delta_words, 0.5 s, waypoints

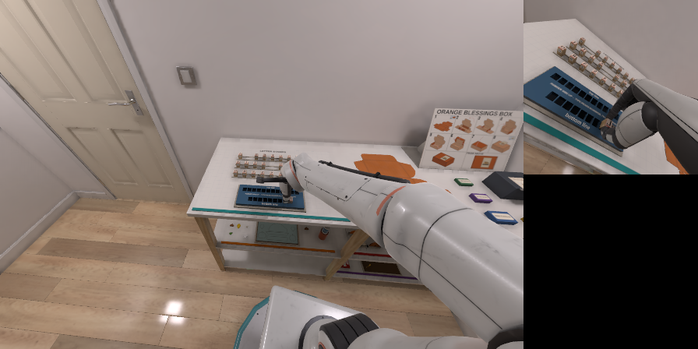R 100 572 459, 1 100 -1, 10 1 100, 6, tips 21 45 176, 22 83 178, 9 64 90, -14 60 79, -31 59 72. Base. Camera 633, 0 70 71, 100 0 0

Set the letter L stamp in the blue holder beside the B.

R down 13 tipaway 1 ccw 1 close 6t501510497i502491497m500500500r500500500l501500500 B500500500
